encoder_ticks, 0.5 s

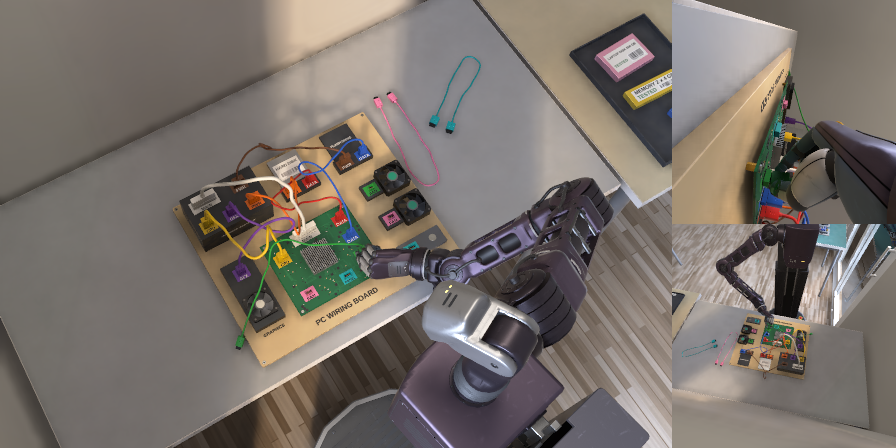R joints 28 62 -92 110 -80 -36 70, 397 -162 38, 86 -5 -51, 17 97 19, 1, tips 9 29 103, 13 49 106, 6 38 53, -8 37 47, -18 35 43. Torso joints 737. Base. Camera 12 323 1583, 28 -29 -92, -66 -75 3
2371,2757,1006,3296,1132,1643,2848,1,9,29,103,13,49,106,6,38,53,-8,37,47,-18,35,43,737,0,0,2048

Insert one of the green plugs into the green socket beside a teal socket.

2376,2758,1005,3282,1120,1667,2889,0,21,59,88,20,16,85,6,38,53,-9,36,47,-18,34,43,737,0,0,2048
